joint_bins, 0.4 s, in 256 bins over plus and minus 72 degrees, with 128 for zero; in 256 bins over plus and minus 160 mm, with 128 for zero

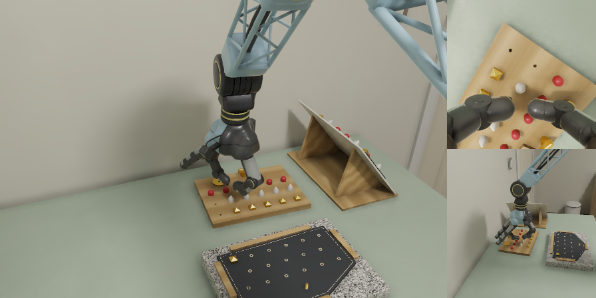R joints 11 59 -6 77 9 42 -33, 852 -196 60, 5 1 -100, 97 22 5, 13, tips 0 -20 157, 30 125 157, 0 17 160, -30 125 157. Torso joints 594. Camera 204 274 640, 71 -49 -52, -57 -82 0

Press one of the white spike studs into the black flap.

128 129 128 128 128 128 128 22 128 128 128 128 128 128 128 128 128 128 128 128 128
